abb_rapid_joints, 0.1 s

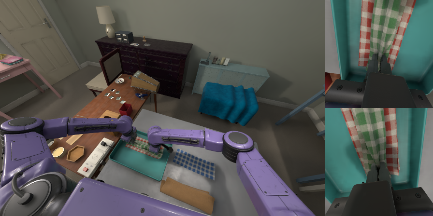R joints 73 -2 75 85 -81 -89 34, 367 110 30, 0 0 -100, 99 -13 0, 8. L joints 82 70 65 118 -89 -74 -24, 389 289 31, 0 -1 -100, -99 13 0, 10. Torso joints 776. Base. Camera 126 19 729, 64 15 -75, 23 -97 0
T_ROB_R: MoveAbsJ [72.5,-1.6,74.7,84.6,-80.7,-88.6,34.2], vmax, fine, tool0;
T_ROB_R: g_MoveTo 8.4;
T_ROB_L: MoveAbsJ [82.0,69.9,64.6,117.9,-88.7,-73.7,-23.7], vmax, fine, tool0;
T_ROB_L: g_MoveTo 9.8;
Set_torso [775.6];
Set_base [0.0,0.0,0.0];

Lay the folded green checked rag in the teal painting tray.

T_ROB_R: MoveAbsJ [72.2,-1.8,74.6,84.7,-81.0,-88.5,34.4], vmax, fine, tool0;
T_ROB_R: g_MoveTo 6.4;
T_ROB_L: MoveAbsJ [81.8,70.2,64.3,118.2,-89.3,-73.3,-23.7], vmax, fine, tool0;
T_ROB_L: g_MoveTo 7.0;
Set_base [0.1,0.0,0.0];
